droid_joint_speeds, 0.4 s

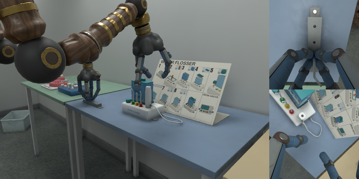R joints 36 11 -44 112 3 -98 89, 674 -225 232, 37 -3 -93, 17 -98 10, 50, tips 0 -35 179, 146 0 157, 0 35 179, -146 0 158. L joints 2 13 2 81 -1 -95 42, 640 274 42, 0 0 -100, -69 -72 0, 14, tips 0 17 179, 16 0 179, 0 -16 180, -16 0 179. Torso joints 583. Base. Camera 33 -781 365, 66 71 -23, 73 -68 -1

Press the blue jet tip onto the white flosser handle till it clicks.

[0.37, -0.34, 0.25, 0.43, -0.02, -0.01, -0.88, 0.74, 0.000, 0.000, 0.000, 0.000, 0.000, 0.000, 0.000, 0.000, 0.000, 0.000, 0.000, 0.000, 0.00, 0.00, 0.00, -0.01, 0.00, 0.00, 0.00, 1.00, 0.000, -0.043, -0.028, -0.063, 0.000, -0.046, 0.000, 0.063, -0.046, 0.063, 0.000, -0.046, 0.000, 0.000, 0.000, 0.000]
